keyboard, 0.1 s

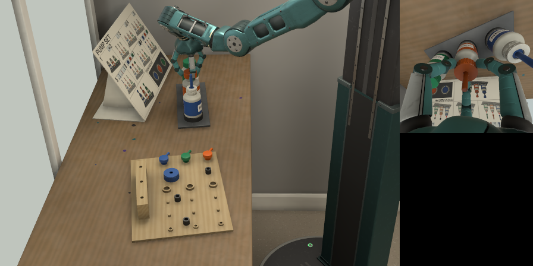R -80 963 1790, -1 100 4, -75 2 -66, 44, tips 0 -31 152, 26 15 152, -26 15 152. Base. Camera 1094, -3 56 83, 100 5 0

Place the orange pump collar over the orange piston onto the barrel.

> q12 z2
